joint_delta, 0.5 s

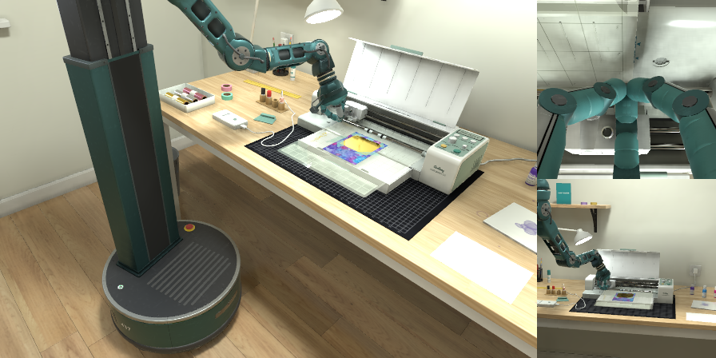R joints -54 32 61 -31 -77 -69, 440 439 72, 13 45 -88, -72 66 23, 0, tips 0 -9 153, 8 4 153, -5 3 153. Torso joints 702. Base. Camera 834 -736 626, -41 72 -56, 86 51 3

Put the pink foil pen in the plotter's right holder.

R486359756520438484528t500487500i512507500m486508500
